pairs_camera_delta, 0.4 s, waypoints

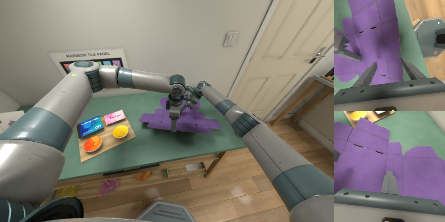R 75 13 867, -59 59 55, 14 -60 79, 0. L 42 67 681, 1 66 75, -12 75 -66, 91. Base. Head 9 46. Camera 652, 0 -69 -72

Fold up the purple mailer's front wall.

R: position x=+0 y=+7 z=+3 rotation rx=-0.8 ry=+0.2 rz=-0.4 grip=+1 | L: position x=-3 y=+28 z=-3 rotation rx=+0.8 ry=+0.1 rz=-0.1 grip=-1 | base forward=+0 left=+0 turn_left=+0.0 | head pan=-0.1 tilt=+0.0
